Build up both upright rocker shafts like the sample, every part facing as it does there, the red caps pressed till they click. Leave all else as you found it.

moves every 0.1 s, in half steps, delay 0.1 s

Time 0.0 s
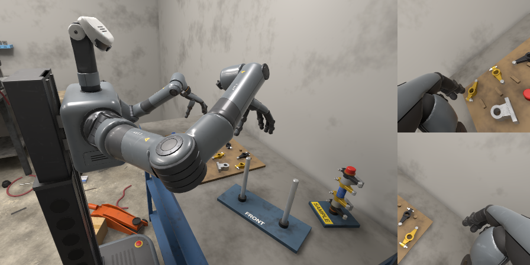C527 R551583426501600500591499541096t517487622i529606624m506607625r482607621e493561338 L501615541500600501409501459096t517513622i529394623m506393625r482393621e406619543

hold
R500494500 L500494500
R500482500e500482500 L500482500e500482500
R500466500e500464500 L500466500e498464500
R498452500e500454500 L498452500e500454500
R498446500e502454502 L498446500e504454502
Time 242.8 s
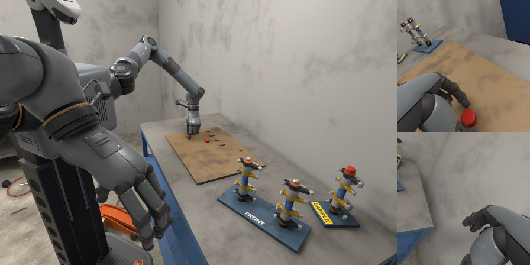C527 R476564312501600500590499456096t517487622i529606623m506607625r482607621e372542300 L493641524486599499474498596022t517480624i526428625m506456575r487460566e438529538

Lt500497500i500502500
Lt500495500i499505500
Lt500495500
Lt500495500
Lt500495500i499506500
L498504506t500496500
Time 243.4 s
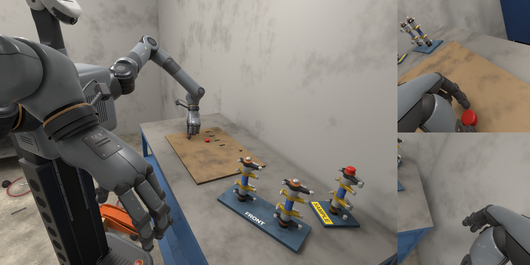C527 R476564312501600500590499456096t517487622i529606623m506607625r482607621e372542300 L493641524486599498474498597015t517474624i526429625m506456575r487460566e439529538

Lt500496500i499507500
Lt500496500i499508499
Lt500495500i499509499
Lt500499500i499506499
Lt501495498i499510497m500500499r500500499
Lt501491497i499514496m500500497r500500497
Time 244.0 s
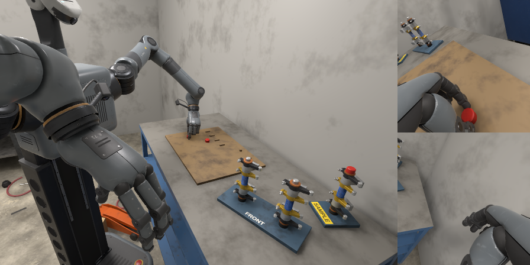C527 R476564312501600500590499456096t517487622i529606623m506607625r482607621e372542300 L493640524486599498474498597009t516469624i525432626m506456575r487460566e438529538

L498504504t502488496i499515495
L500488504m500500497r500500497
L502470502m500500497r500500497
L508442488500496500500t502490497i499511497m500500497r500500497
L517424466500494500500t502494499i499507499m500500497r500500497
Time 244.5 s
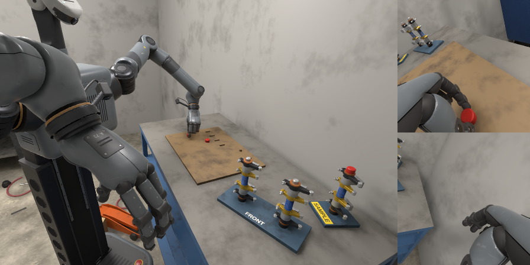C527 R476564312500600499590499456096t517487622i529606623m506607625r482607621e372542300 L493638524486599499474497596008t516469623i525435625m506456571r487460562e436528538

L537428437500490500500i499506499m500500497
L554444411500484500500m500500497r500499498
L568460395500482500500
R502500500 L572470387498480500500r500499500
L570472387498480500500i499507498
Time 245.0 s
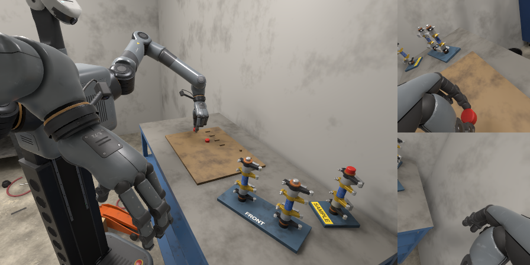C527 R476564312501600500590499456096t517487622i529606623m506607625r482607621e372542300 L504621506487599498463497593009t516470624i525434626m506456567r487459559e432524537

L568470385498480500500t501492498i499508498r500499500
L568470385498480500500t502490497i499510497m500499499r500499499
L570470383498478498500t502489497m500499498r500499498
L570472387500478498500t502488497i499512497
R502500502 L570472389500480500500t503487496i499513496m500500498
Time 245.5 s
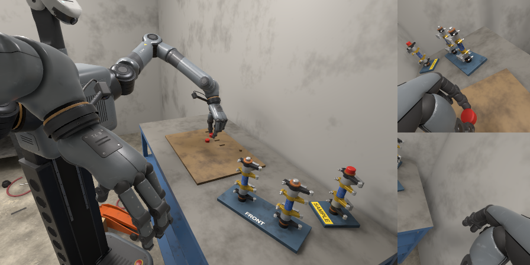C527 R476564312501600499590499456096t517487622i529606623m506607625r482607621e372542300 L523613475487599495446497584008t516470623i525435625m506455565r487457558e447526535

L570472387498480500500r500500499
L570472387498480498500
L570472387500480498500t503488497e583536456
R498500498 L570472385500480500500
L570472385500480498500
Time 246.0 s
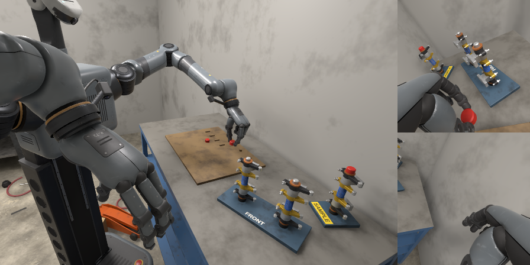C527 R476564312500600499590499456096t517487622i529606623m506607625r482607621e372542300 L541605444488599492431497573008t516469623i525435625m506455563r486457556e468535527

L572474385500478498500
L572472387500478498500
L572472387502478500500
L570474389502480500500e560512385
L570472387500480498500
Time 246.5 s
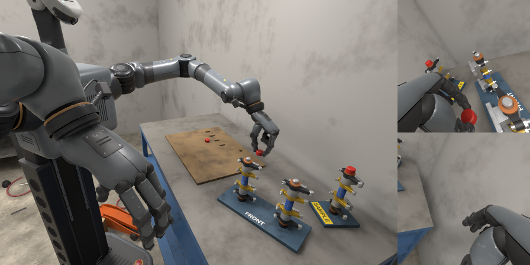C527 R476564312500600499590499456096t517487622i529606623m506607625r482607621e372542300 L560597413489599490419497558008t516470623i525435625m506455563r486457556e490544504

L568472391502480496500
L564476399502480498500
L551482421502484498500
L533488449500490498500
L518494480
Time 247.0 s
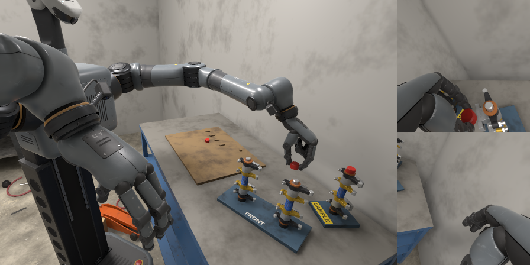C527 R476564312500600499590499456096t517487622i529606623m506607625r482607621e372542300 L577590385490599489410496544008t516470623i525435625m506455563r486457556e498546469

R500498504 L508498500t503490497i499510497
Lt502493498i499507498
Lt502494499i499506499m500500501r500500501
Lt502493499m500500502r500501502
L498500496
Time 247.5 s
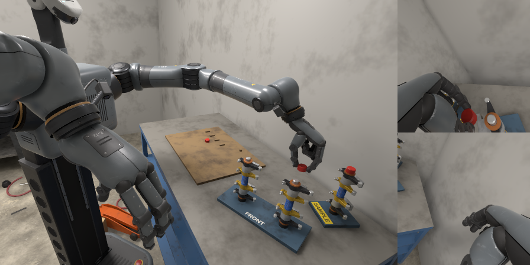C527 R476564312500600499590499456096t517487622i529606623m506607625r482607621e372542300 L579589382491599488409497542009t516470623i525435625m506455564r486457557e498546464

L490502492m500501502
L478504482
L470504479e500494506
L468504475e500488502
L478506480e500496500
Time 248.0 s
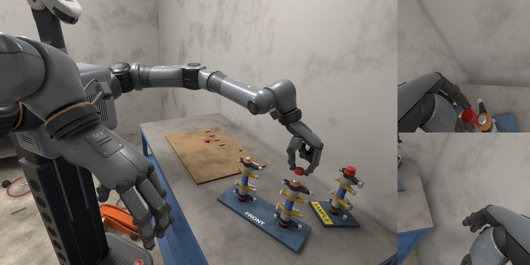C527 R476564312500600500590499456096t517487622i529606623m506607625r482607621e372542300 L575590379492599489409497542008t517470624i525434626m506456566r487458558e498546465

L492510490
L504514498
L508514500
L508514500
L506514500
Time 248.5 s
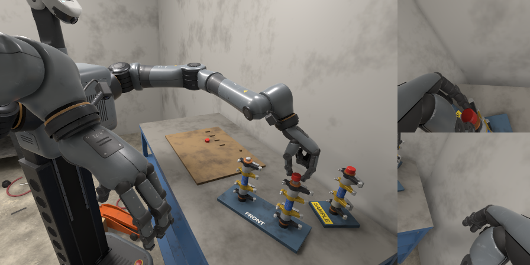C527 R476564312500600500590499456096t517487622i529606623m506607625r482607621e372542300 L573593376492599488409497542008t517470624i525434626m506456566r487458558e498546464

L502512500
L500510500
R500500500 L498510500t501492498i499508498r500500501
L500508500t501491497i499509497m500499499r500499500
Lt501493498i499507498
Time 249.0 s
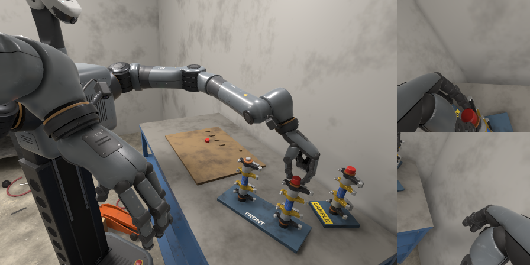C527 R476564312501600499590499456096t517487622i529606623m506607625r482607621e372542300 L573596376492599488409497542008t517470624i525434626m506456566r487458559e498548464

Lt502493498
Li499506498m500500501r500501500
L500502500502500500500t501497499i500503499
Lt499500500i500501500m500501500r500499500
L500502500t500501500i500499500m500500499r500499500
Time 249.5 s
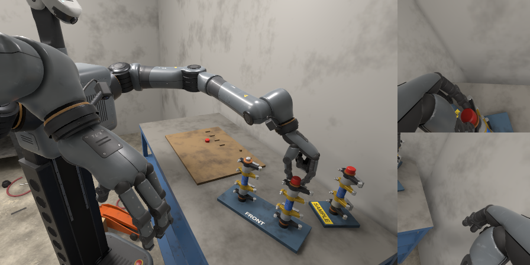C527 R476564312500600500590499456096t517487622i529606623m506607625r482607621e372542300 L574596376492599489409497542009t516470623i525434625m506455566r487458558e498548464

Lt500502500i500499500
Lt500502500i500498500
L500502500t500503500i500497500
Lt501508500i501493499m500501504r500501503
Li501495499m500500506r500502505
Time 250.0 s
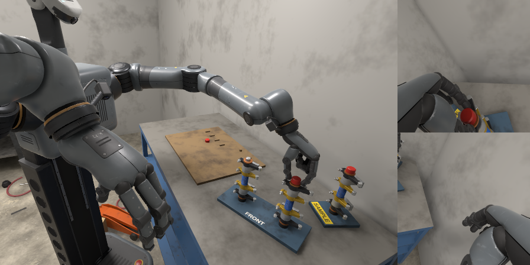C527 R476564312500600500590499456096t517487622i529606623m506607625r482607621e372542300 L574596376492599489409497542013t516473623i525431626m506455565r486457558e498548463

R500500502 L500488502m500501507r500502506
L500470502m500500505r500501505
L492462506m500500503
L476470514m500500502
L470486519r500500501
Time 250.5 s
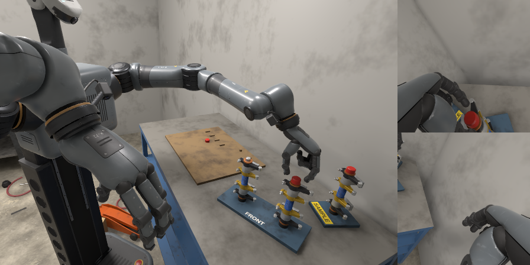C527 R476564312500600500590499456096t517487622i529606623m506607625r482607621e372542300 L573592377492599489409497542022t517480623i526426625m506456573r487459566e498546464

L476506516
L488512510
R500500498 L496508502
hold
L498500498
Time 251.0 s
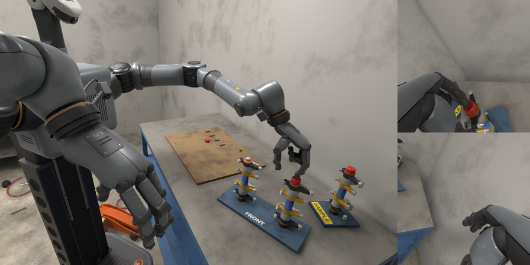C527 R476564312500600500590499456096t517487622i529606623m506607625r482607621e372542300 L568591380492599489409497542022t517480623i526426625m506456575r487460567e498545472

hold
L498504500
R500500500 L500512500
L500518500
L500522502
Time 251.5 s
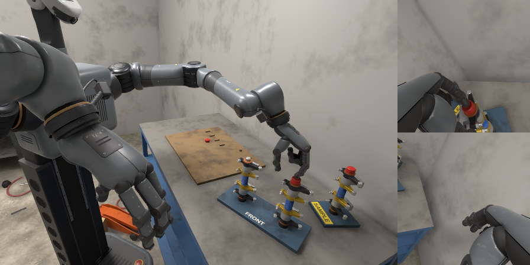C527 R476564312501600499590499456096t517487622i529606623m506607625r482607621e372542300 L568592380492599489409497542022t517480623i526427624m506456575r487459567e498546471

L500530502i500500501
L500536500
L498538500
hold
L498538502504500506500i500498501
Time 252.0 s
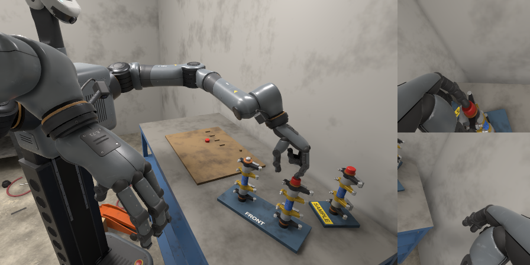C527 R475564312501600499590499456096t517487622i529606623m506607625r482607621e372542300 L568593379494599487409500542021t517480623i526428624m506456575r487459567e498547472

hold
hold
L500544500
L500548500e500506492
Li500497502
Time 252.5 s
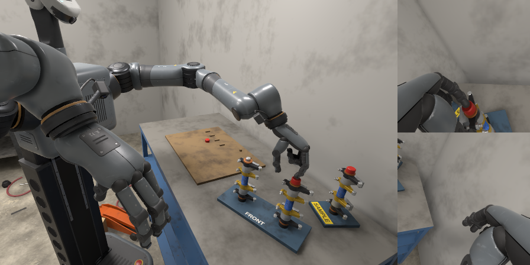C527 R475563312501600499590499456096t517487622i529606623m506607625r482607621e372542300 L568593379495599486409502541021t517480623i526428624m506456575r487459567e498547473

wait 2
L500550500
L500546500i500496501
L500530502
L500510500
L506494498
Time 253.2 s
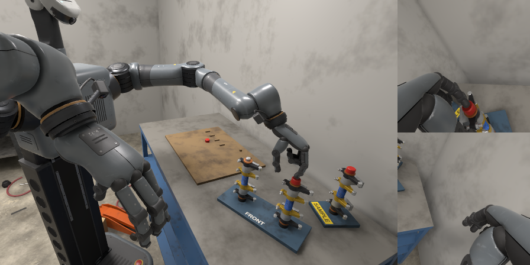C527 R475563312501600499590499456096t517487622i529606623m506607625r482607621e372542300 L568593380495599486409501541022t517480623i526427625m506456575r487459567e498546473

L510480494i500497501
L520482486i500498500
R498498502 L528494481i500502499
L522514486
L514526492
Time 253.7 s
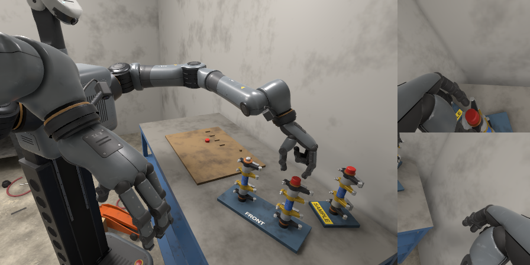C527 R476564312501600499590499456096t517487622i529606623m506607625r482607621e372543300 L572590377492599489409497542023t517480623i526425626m506456575r487459567e498545466

L506530500
L502526502
L498516502
hold
hold
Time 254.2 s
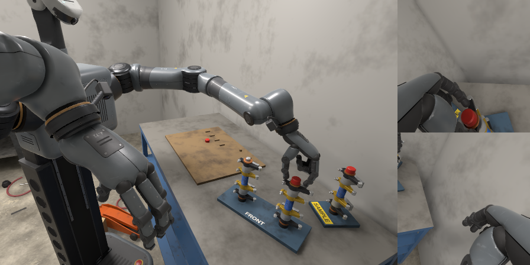C527 R476564312500600500590499456096t517487622i529606623m506607625r482607621e372542300 L574596376492599489409497542022t517480623i526427625m506456575r487459567e498549463

hold
L500500498t500498500i500503500
Lt500496500i500505500
Li500505500
Lt500496500i500505500
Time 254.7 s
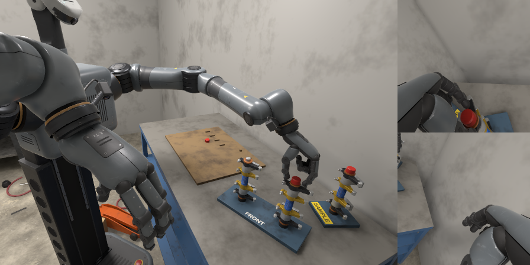C527 R476564312500600500590499456096t517487622i529606623m506607625r482607621e372542300 L574596376492599489409497542018t517478623i526430625m506456575r487459567e498549463

Lt500497500i500505500
Lt500497500i500505500
Lt500497500i500506500
Lt500496500i500500499
R498500500 Lt500496500i500500499
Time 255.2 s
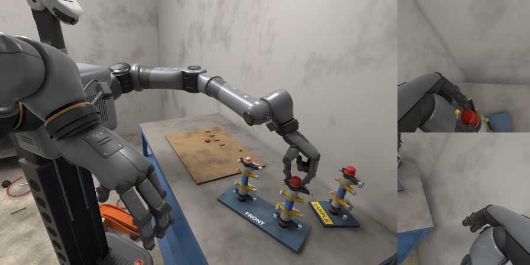C527 R476564312500600500590499456096t517487622i529606623m506607625r482607621e372542300 L574596376492599489409497542011t517473623i525436626m506456575r487459567e498549463

Lt500499500i499506499
Lt500498499i499509498m500500498r500500498
Li499508498m500500497r500500497
Li499507498m500500497
L498498502m500500497r500500497
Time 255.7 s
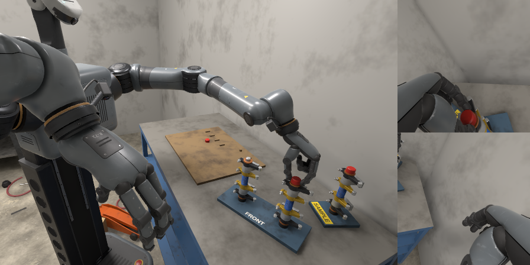C527 R476564312500600500590499456096t517487622i529606623m506607625r482607621e372542300 L574596376492599489409497542010t517473623i525437625m506456572r487459564e498549463

R500498502 L498494504
L500492502t501496500m500500498r500499498
L500490502i499507498m500500498r500499498
L498486502t501496499
L498484502m500500498
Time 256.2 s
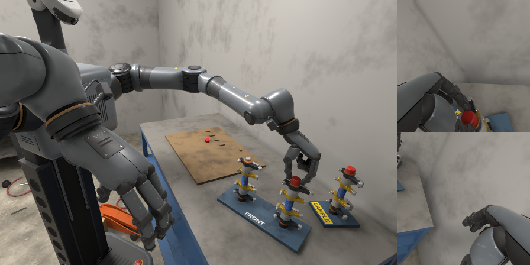C527 R476564312500600500590500456096t517487622i529606623m506607625r482607621e372543300 L574596376492599489409497542010t517473624i525436625m506456569r487459561e498548463

Lr500500499
hold
Lt500499500
hold
L500504500i500503499
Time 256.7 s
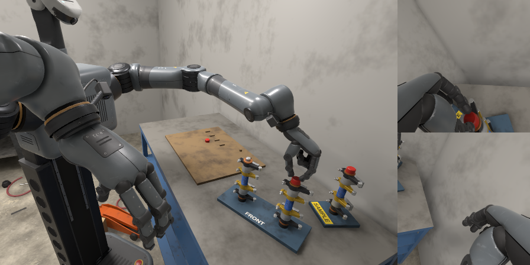C527 R476564312501600500590499456096t517487622i529606623m506607625r482607621e372543300 L574593376492599489409497542005t517469622i525441624m506456567r487458560e498548463

R498500500 L498502500t500499500i500503500
Li500503500
L498504500t500502500i500499500m500500502r500500501
Lt500507501i501492501m500500505r500501504
Lt499510501i501487501m500500506r500501507
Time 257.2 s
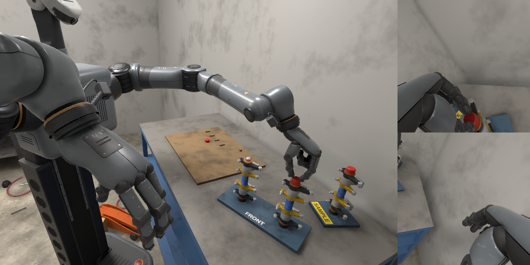C527 R476564312501600500590499456096t517487622i529606623m506607625r482607621e372542300 L574594376492599489409497541005t517470623i525440624m506456568r487459560e498548463

Lt499509501i501487501m500500505
Lt500505500i501492500
L500496500i500497500
L498478502e498482504
L496460508i500501500
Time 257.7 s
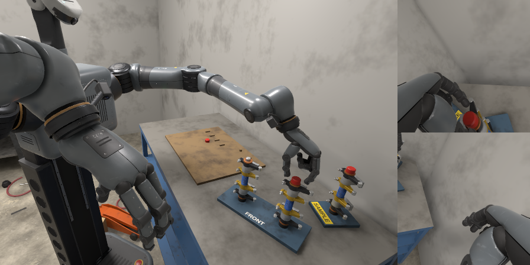C527 R476564312500600500590499456096t517487622i529606623m506607625r482607621e372542300 L574594376492599489409497542022t517479623i526427625m506457574r487459567e498548463

L489464532500502500500
L477482560500504500500
L468506593500506500500
L462526615500508500500
L458536625500508502500
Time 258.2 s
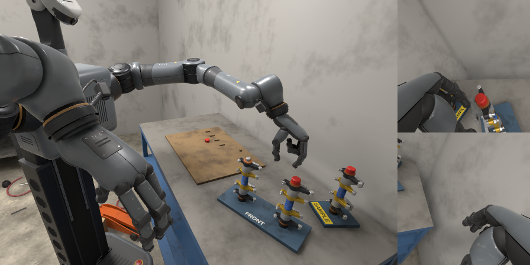C527 R476564312500600500590499456096t517487622i529606623m506607625r482607621e372543300 L568589391492599489411498545021t517480623i526427625m506457574r487459567e498544479

R500500502 L454536623500510502500e456492623
L454536619500510500500e448486611
R498500498 L454538619500510500500e440482601
L454538621500508502500
L454538623500508502500
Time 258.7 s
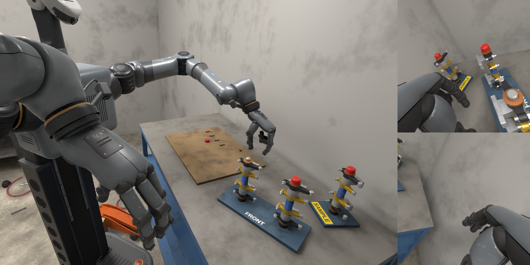C527 R476564312500600500590499456096t517487622i529606623m506607625r482607621e372542300 L556599424492599490415498552021t517480623i526427625m506457574r487459567e485541510

L456538623500510502500
L456538621500510500500
L456536621500508500500
L456536621500508502500
L458536619502508502500
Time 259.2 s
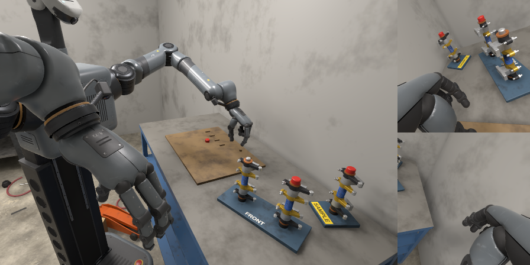C527 R476564312500600500590499456096t517487622i529606623m506607625r482607621e372542300 L544610457491599490419498559021t517480623i526427625m506457574r487459567e465534529

L456536619502508500500
L456536621500508500500
L458536621500508500500
L458536619502510500500
L456538619502510502500
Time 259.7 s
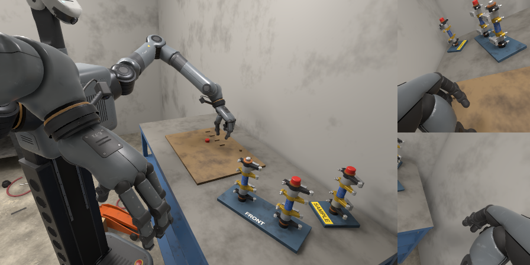C527 R476564312500600500590499456096t517487622i529606623m506607625r482607621e372542300 L533620489490599491424498564021t517480623i526427625m506457574r487459567e449527534

L458536615500508502500
L460532607500508500500e480512510
L470524583502508500500
L479516554
L490510526
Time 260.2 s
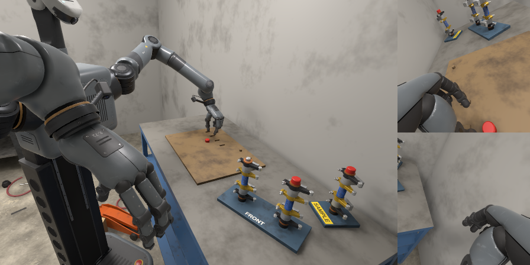C527 R476564312501600500590499456096t517487622i529606623m506607625r482607621e372542300 L523628516489599491428498570021t517480623i526427625m506457574r487459567e442528537

L498502506
hold
L500500500
L498504498
L490516490
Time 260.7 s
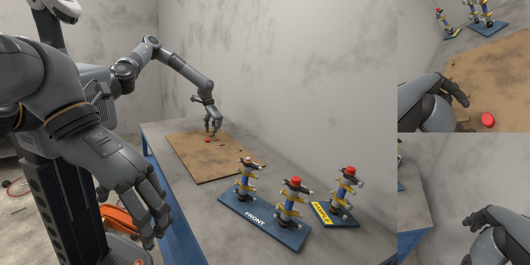C527 R476564312500600500590499456096t517487622i529606623m506607625r482607621e372542300 L522629518489599492429498570021t517480623i526427625m506457574r487459567e442528537

L484532482
L482540480
L486540484
L490536492
R500500500 L498528498
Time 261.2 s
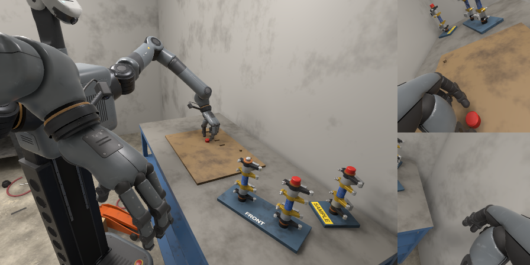C527 R476564312500600500590499456096t517487622i529606623m506607625r482607621e372542300 L518638514489599492429498570021t517480623i526427625m506457574r487459567e444529537

L500514502
hold
L498502502
hold
R502500502 Lt500498500i500503500
Lt500496500i500506500
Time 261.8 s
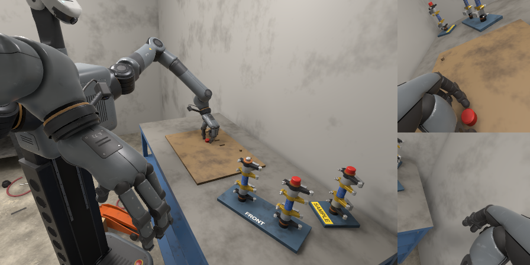C527 R476564312501600500590499456096t517487622i529606623m506607625r482607621e372542300 L518641514489599492429498570022t517480623i526427625m506457574r487459567e447530536

Lt500496500
Lt500496500i500507499
Lt500497500i500507499
Lt500497500i500506499
Lt500497500i500505500
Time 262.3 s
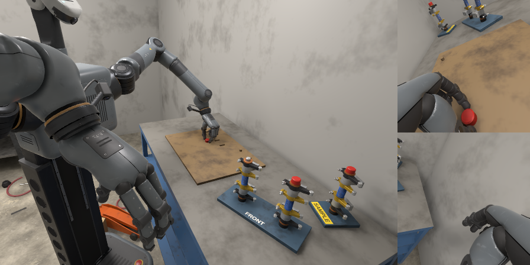C527 R476564312500600500590499456096t517487622i529606623m506607625r482607621e372542300 L518641514489599492429498570013t517475623i525433625m506457574r487459567e447530536

Lt500496500i500504500
Lt500498499i500502499
Lt501494499i500506498m500500498r500500498
R498500500 L500502500t501490497i499511496m500500497r500500497
Lm500500497
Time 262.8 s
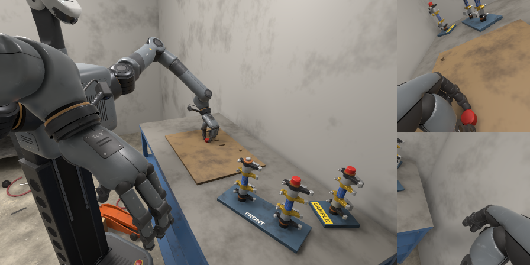C527 R476564312500600500590499456096t517487622i529606623m506607625r482607621e372542300 L518641514489599492429498570010t517473623i525435625m506457574r487459566e447530536

L500498500t501490498i499511497m500500497r500500497
L500484500m500500497r500500497
L502464496t502490498m500500497r500500497
L506438484500498500500m500500497r500500497
L509420464500494500500
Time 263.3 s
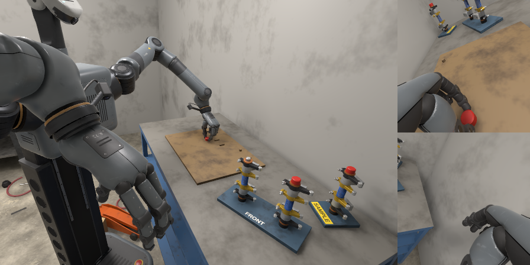C527 R476564312500600499590499456096t517487622i529606623m506607625r482607621e372542300 L518637514489599492429498570009t516472623i525437624m506456569r487459561e444529537

L519422432500488500500m500500497r500499497
L528434403500482500500
L534446387498478500500
L536456385498478500500m500499498r500499498
L534460385498478500500
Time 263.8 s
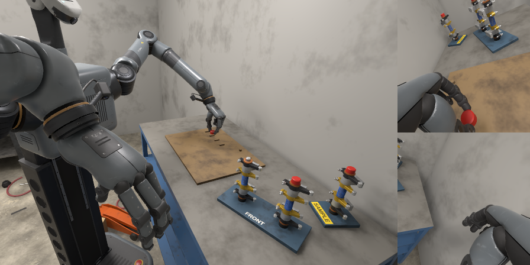C527 R476564312500600499590499456096t517487622i529606623m506607625r482607621e372542300 L524619494490599491420497560009t516472623i525437624m506456565r487458558e439521535

L532460383498478500500
L532458379498476500500
L536456375498474500500
L538454375498474500500
R502500500 L540454375498474500500
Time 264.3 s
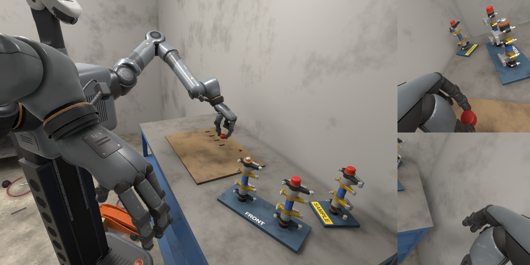C527 R476564312501600499590499456096t517487622i529606623m506607625r482607621e372542300 L533607462491599489409497542010t516472623i525437624m506455564r486458556e451524532

L540456377500474500500
L538456375500476500500
L536456379500476500500t503489498
L534458381500476498500
L526466400500480498500
